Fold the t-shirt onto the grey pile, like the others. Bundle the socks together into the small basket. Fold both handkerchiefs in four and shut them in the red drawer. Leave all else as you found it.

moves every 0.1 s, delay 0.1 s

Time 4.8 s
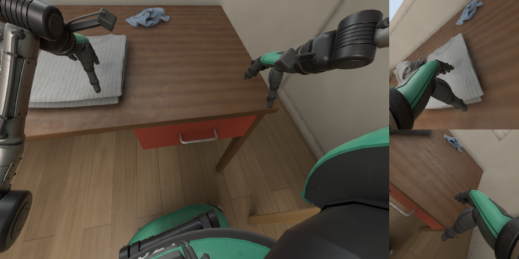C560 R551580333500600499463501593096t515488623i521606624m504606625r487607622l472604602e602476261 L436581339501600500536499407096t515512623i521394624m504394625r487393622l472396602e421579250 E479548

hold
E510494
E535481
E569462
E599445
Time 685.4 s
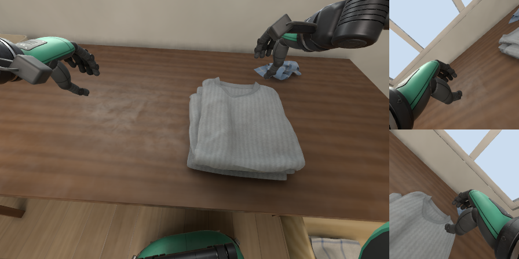C554 R548560350495597526484474595057t515511624i521583625m504583625r487583622l473585609e615496258 L439560327506594534483534408039t515480624i521426625m504426625r488425622l472424609e385567234 E492542

hold
hold
hold
R507500506499501500500t500503500i500497500m500498500r500497500l500498500
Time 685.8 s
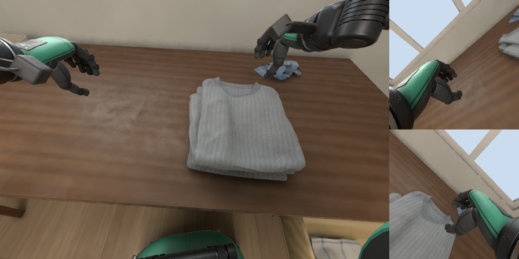C554 R548560350495597525484474595057t515511624i521583625m504583625r487583622l473585609e615496258 L440560327506594534483534408039t515480624i521426625m504426625r488425622l472424609e385567233 E492542

R515500515498502500500t500506500i500498500m500499500
R523502524497503499500t500502500m500498500r500498500
R528503530496504499500i500499500l500499500
R529505533496505500500
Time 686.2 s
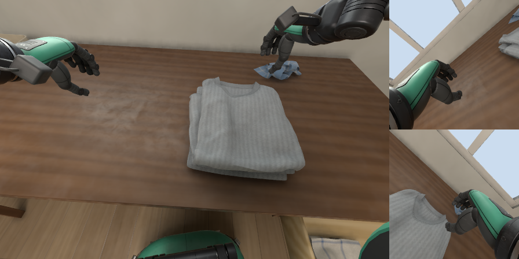C554 R555560357497598522487478597052t515514624i521581625m504581625r487581622l473583609e614495259 L440560327506594534483534408039t515480624i521426625m504426625r488425622l472424609e385567233 E492542

R528506533496505500500
R528507533496505499500
R527508533496505499500
R525510533496505499500
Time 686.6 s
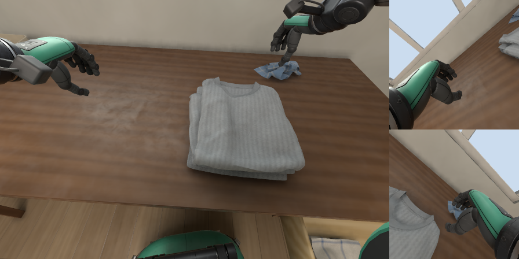C554 R568564372499599515494485599052t515513624i521580626m504581625r487581622l473583609e609494267 L440560327506594534483534408039t515480624i521426625m504426625r488425622l472424609e385567233 E492542

R525512533497504500500
R524515533497503500500
R523518533497503500500
R522521533497504500500
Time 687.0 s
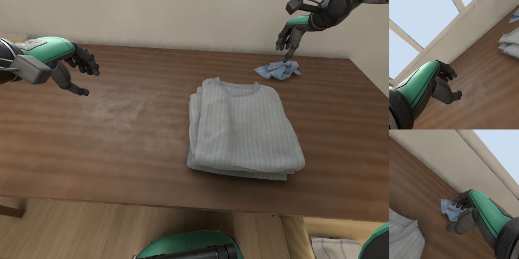C554 R578570386500600509499491600052t515513624i521580626m504581625r487581622l473583609e603499277 L439560327506594534483534408039t515480624i521426625m504426625r488425622l472424609e385567233 E492542

R520522532498504500500
R516519527499503500500
R512515519499502500500
R506508509
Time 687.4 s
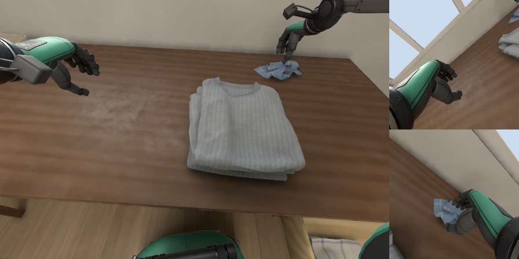C554 R586578398500600505504495600052t515513624i521580626m504581625r487581622l473583609e596509289 L440560327506594534483534408039t515480624i521426625m504426625r488425622l472424609e385567233 E492542

hold
R500499500
R500499500
hold
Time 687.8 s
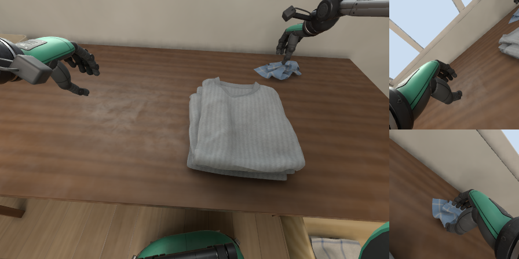C554 R587580400500600505504495600052t515513624i521580626m504581625r487581622l473583609e595512291 L440560327506594534483534408039t515480624i521426625m504426625r488425622l472424609e385567233 E492542

hold
Re503504499 Le500500500
Re506510499
Re508513498
Re508514498
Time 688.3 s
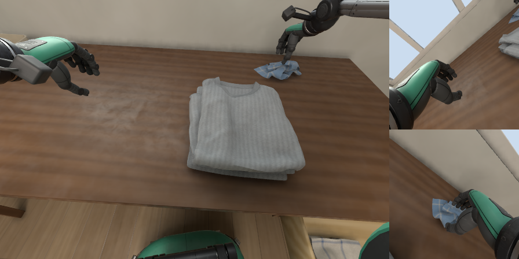C554 R587579400500600505504495600052t515513624i521580626m504581625r487581622l473583609e596514291 L440560327506594534483534408039t515480624i521426625m504426625r488425622l472424609e385567233 E492542

Re506512499
Re505512499
Re504511500
hold
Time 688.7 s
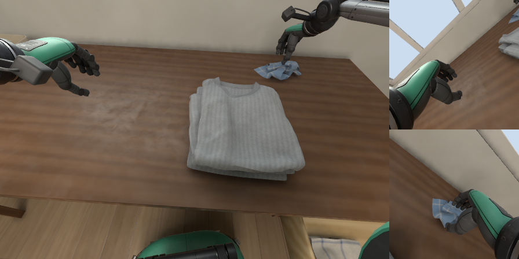C554 R587580400500600505504495600052t515513624i521580626m504581625r487581622l473583609e599520290 L439560327506594534483534408039t515480624i521426625m504426625r488425622l472424609e385567233 E492542

hold
R500499500
hold
hold
R500503500 L500503500
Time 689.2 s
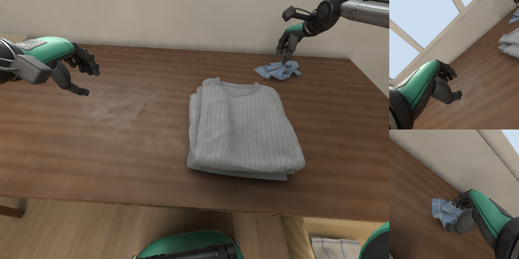C554 R587580400500600505504495600052t515513624i521580626m504581625r487581622l473583609e599521290 L440560327506594534483534408039t515480624i521426625m504426625r488425622l472424609e385567233 E492542

R500512500499500500500e499504503 L500512501499500500500e500511502
R499522500e500509504 L500520501e499521504
R499526501e502514504 L500525501e498526505
R500519502e504513502 L500520501e497524505
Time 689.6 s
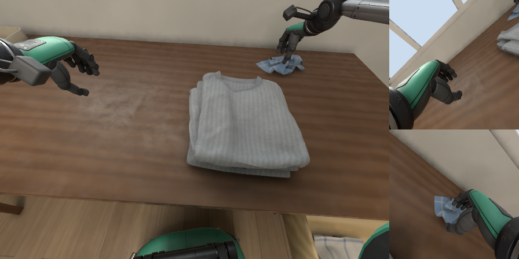C555 R587581397500600504504496600052t515513624i521580626m504581625r487581622l473583609e599517289 L440561325506594533483533407039t515480624i521426625m504426625r488425622l472424609e385565231 E492542

R501511500e505510500 L500512499e497520507
R501500498501500500500 L500502497501500500500e497509504
R500495498 L500497498
hold
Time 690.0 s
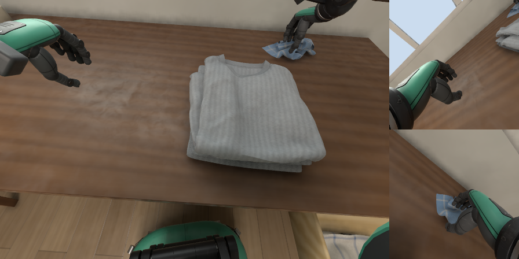C558 R588576393500600505505495600052t515513624i521580626m504581625r487581622l473583609e602512284 L441556320506594534483534408039t515480624i521426625m504426625r488425622l472424609e384565229 E492542

L500501499
R500502500
hold
R499502503
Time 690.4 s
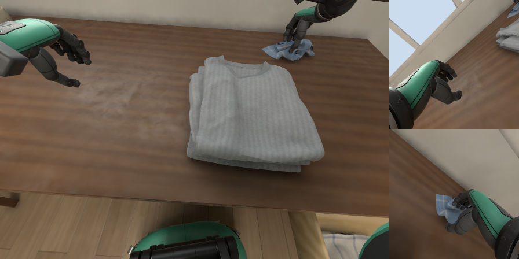C558 R588576393500600505505495600052t515513624i521580626m504581625r487581622l473583609e602512284 L440556321506594534483534407039t515480624i521426625m504426625r488425622l472424609e384564229 E492542

R497503506
R496505510
R495507513499500500500
R494507514
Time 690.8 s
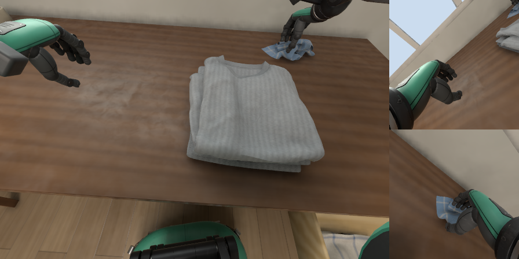C558 R587578396500600505504495600052t515513624i521580626m504581625r487581622l473583609e599514287 L440556321506594534483534408039t515480624i521426625m504426625r488425622l472424609e384564229 E492542

R494507514499500500500
R496505512
R497504509
R498502505
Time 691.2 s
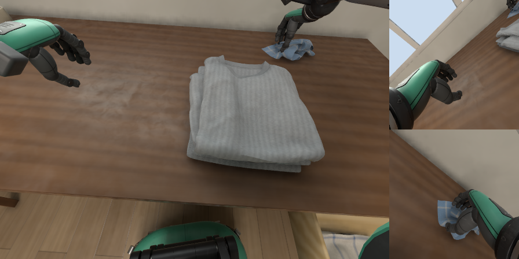C558 R585580402500600503505497600052t515513624i521580626m504581625r487581622l473583609e592518293 L440556321506594533483534407039t515480624i521426625m504426625r488425622l472424609e384564229 E492542

hold
hold
R500508499500501500500
R500515499
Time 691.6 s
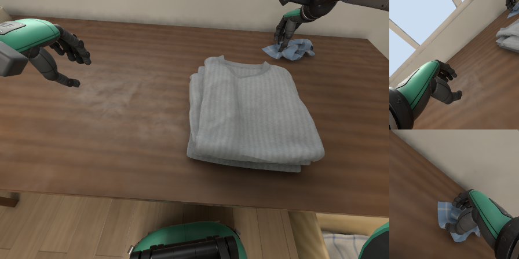C558 R584581403500600504505496600052t515513624i521580626m504581625r487581622l473583609e590519294 L440556321506594534483534408039t515480624i521426625m504426625r488425622l472424609e384564229 E492542

R500512499
hold
hold
hold
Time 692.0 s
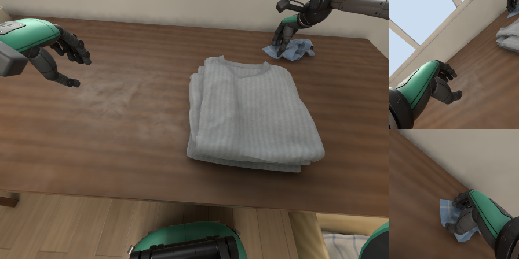C558 R584585402500600503505497600052t515513624i521580626m504581625r487581622l473583609e590520294 L440556321506594533483534407039t515480624i521426625m504426625r488425622l472424609e384564229 E492542

hold
hold
R500502500
R500504500
R499505500
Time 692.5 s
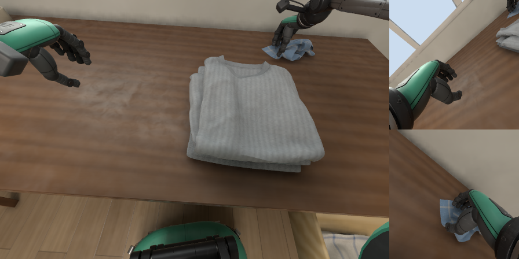C558 R584586402500600503505497600052t515513624i521580626m504581625r487581622l473583609e590520294 L440556321506594533483534407039t515480624i521426625m504426625r488425622l472424609e384564229 E492542

R500505500
R500505500
R500505500
R500505500
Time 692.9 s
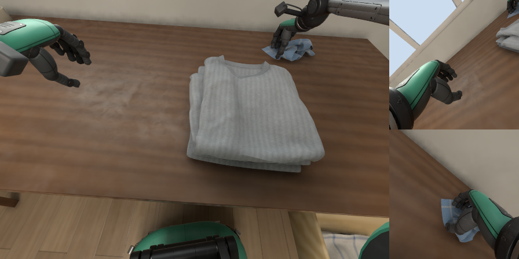C558 R584588403500600503505497600052t515513624i521580626m504581625r487581622l473583609e590522294 L440556321506594533483534407039t515480624i521426625m504426625r488425622l472424609e384564229 E492542

R500500500
hold
R500500500
hold
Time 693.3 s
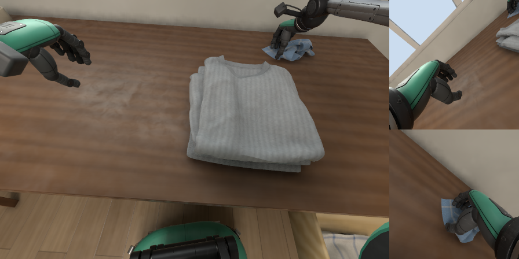C558 R584588403500600503505497600052t515513624i521580626m504581625r487581622l473583609e590522294 L440556321506594533483534407039t515480624i521426625m504426625r488425622l472424609e384564229 E492542

hold
hold
Rt501500500
hold
R500501500
R500502500t501500501
hold
R500503500
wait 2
Rt500503500i500496500m500497500r500497500l500497500
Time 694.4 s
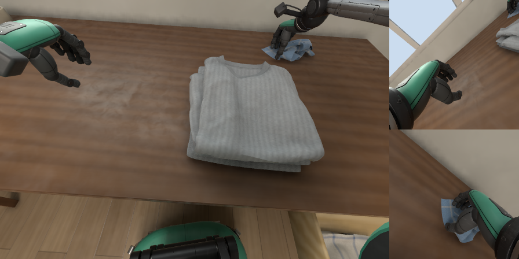C558 R584588403500600503505497600052t515513625i521580626m504581625r487581622l473583609e590522295 L440556321506594534483534408039t515480624i521426625m504426625r488425622l472424609e384565230 E492542

Rt500508500i500491500m500491500r500491500l500492500
R500504500t500511500i500488500m500488500r500488500l500489500
Rt500512500i500487500m500488500r500488500l500489500
Rt501512499i500489500m500489500r500489500l500489500
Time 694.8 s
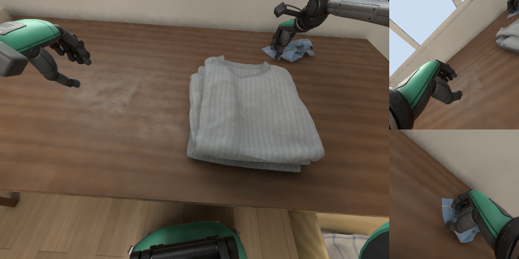C558 R584588403500600503505497600036t514519625i521570626m504571625r487571622l473573609e590522295 L440556321506594534483534408039t515480624i521426625m504426625r488425622l472424609e384565230 E492542

Rt501512499i500494500m500495500r500495500l500495500
Rt501506500i500497500m500496500r500496500l500495500
Rt500505500
Rt500501500i500498500m500499500r500496500l500496500
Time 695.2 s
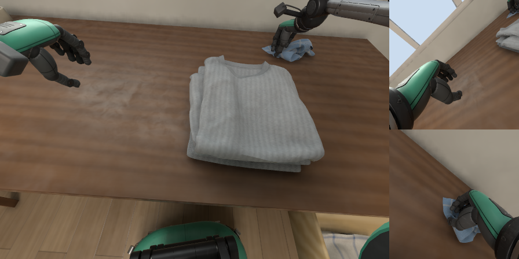C558 R584588403500600503505497600018t515529625i521562626m504563625r487563622l473565609e590522295 L440556321506594534483534408039t515480624i521426625m504426625r488425622l472424609e384565230 E492542

Rt501508497i500494498m500497499r500492500l500493500
R501503500t502514496i500491498m500495499l500493500
Rt501512497m500496499
R500502500
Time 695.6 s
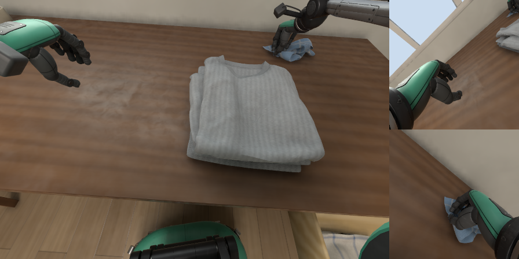C558 R584589403500600503505497600003t516538622i521555624m504559624r487556622l473558609e590522295 L440556321506594533483534407039t515480624i521426625m504426625r488425622l472424609e384564229 E492542

Rt500501500m500499500r500498500l500498500
R500503499t500499501i500499500r500498500
Rt500498501r500498500l500498500
Rt500497501r500498500
Rm500500501l500498500
R500504500t500497501i500500501
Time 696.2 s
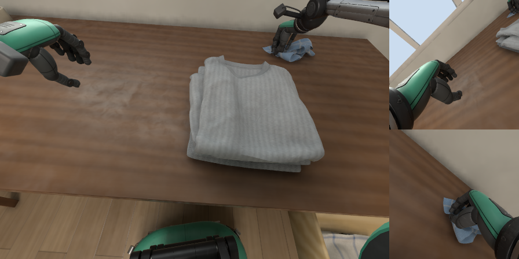C558 R584589403500600504505496600002t516539623i521554625m504557624r487553622l473554609e590522295 L440556321506594534483534408039t515480624i521426625m504426625r488425622l472424609e384565230 E492542

Rt500497501
Ri500501500r500499500
R500504499i500501500r500498500
Rl499499500
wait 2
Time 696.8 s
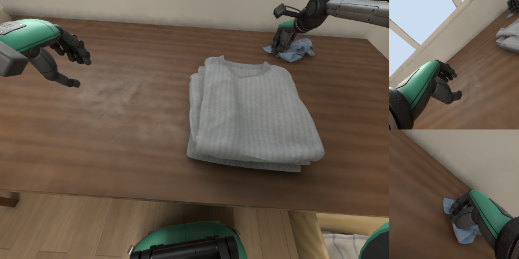C558 R584589403500600504505496600003t515537623i521554625m504557625r487550622l473553609e590522295 L440556321506594534483534408039t515480624i521426625m504426625r488425622l472424609e384565230 E492542

R500500500t500499500i500499500m500499500
Rt500504499i500497499m500498500
R500500500t501510497i500494498m500497499
Rt501513496i499494498m500497499
Ri499493497m500497499
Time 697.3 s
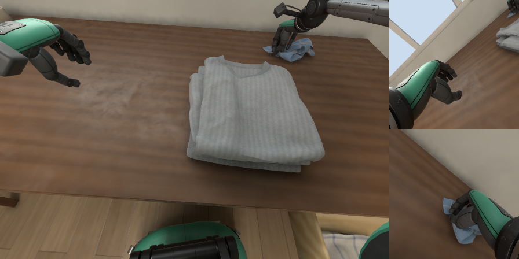C558 R584588403500600503505497600000t515539623i521553625m504555625r487550622l472552609e589522295 L440556321506594533483534407039t515480624i521426625m504426625r488425622l472424609e384564229 E492542

Rl500499500
Rt502510497r500499500
Rm500498499
hold
Rt502510496i500490497
hold
Rl500499500
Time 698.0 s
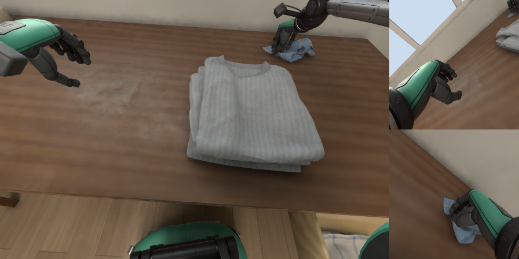C558 R584588403500600503505497600000t515541623i521554625m504553624r487549622l472551609e590522295 L440556321506594534483534407039t515480624i521426625m504426625r488425622l472424609e384564229 E492542

Rt502510496m500498499r500499500
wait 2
R501496499
R501491498501500500500
R502484497
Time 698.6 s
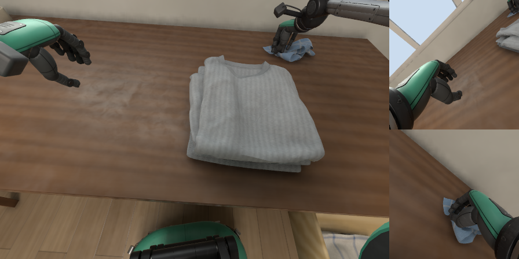C558 R584588403500600503505497600000t515542622i522554626m504553624r487548622l472550609e590522294 L440556321506594533483534407039t515480624i521426625m504426625r488425622l472424609e384564229 E492542

R503480496502500500500
R504479496
R503479497502499500500
R502479497t502507498m500498500
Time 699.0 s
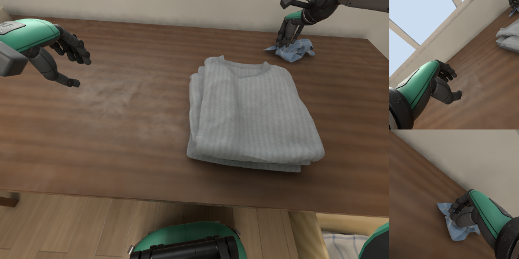C558 R585580401500600506505494600000t515545621i522551625m504552623r487548622l472550609e593517292 L440556321506594534483534408039t515480624i521426625m504426625r488425622l472424609e384564229 E492542

R502480496502500500500
R502485497t501497503i499496500m500498502r500498500l500499500
Ri499499500r500502500l500503500
Rt501499502l500503500
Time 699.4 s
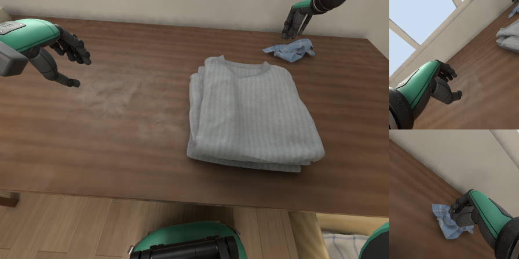C558 R586572400500600509505491600000t514544622i522552625m504552625r487548622l472550610e596513289 L440556321506594534483534408039t515480624i521426625m504426625r488425622l472424609e384564229 E492542

R500500500t501502499i499497499m500499499
R501500500t501496501i500503501m500506501r500508501l498507501
R502500500t501477503i501522503m500524503r499520503l498518503
R503502501t501460502i502539501m500534502r499538501l498535499
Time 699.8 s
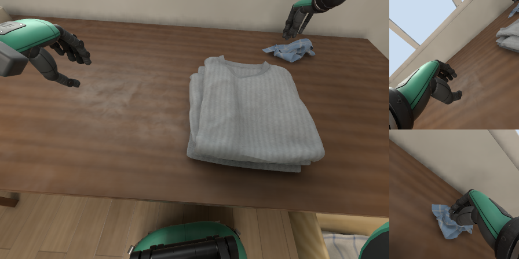C558 R586572400500600508505492600000t514542624i521552626m504552625r487552622l472554610e596513289 L440556321506594533483534407039t515480624i521426625m504426625r488425622l472424609e384564229 E492542

R504504502499500500500t500462499i500538498m500533499r500538498l501534496
R504505502l502523495
R505504501499500500500m500513498r501511498l503509497
R506504501499500500500l501504498
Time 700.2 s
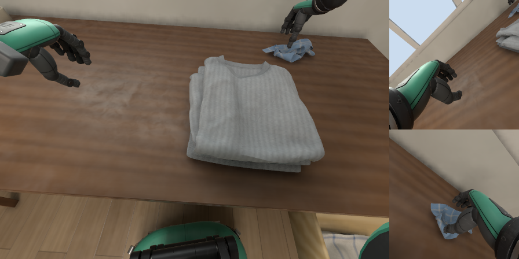C558 R588574401500600507505493600075t515501625i522593626m504589627r487593622l471593608e596515290 L440556321506594533483534407039t515480624i521426625m504426625r488425622l472424609e384564229 E492542

R505504501499500500500m500504499
R505504502499500500500
R505504502499500500500l500501500
R504504502499500500500
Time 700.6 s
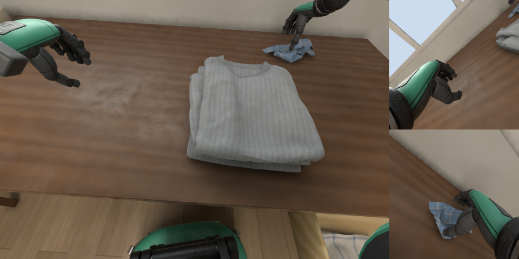C558 R590576402500600506505494600083t515498624i521595625m504596625r487596622l472596606e594517291 L440556321506594534483534407039t515480624i521426625m504426625r488425622l472424609e384564229 E492542

R505504501499500500500
R504503501499500500500
R503502501
hold
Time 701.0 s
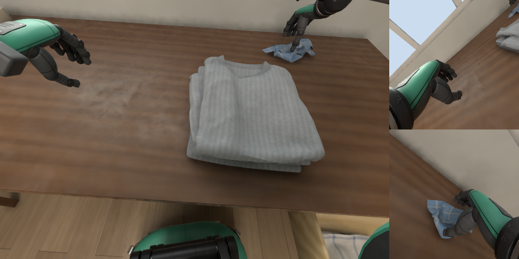C558 R592578402500600504505496600083t515498624i521595625m504596625r487596622l472597606e593519292 L440556321506594533483534407039t515480624i521426625m504426625r488425622l472424609e384564229 E492542

R501501500
hold
hold
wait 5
R500506500
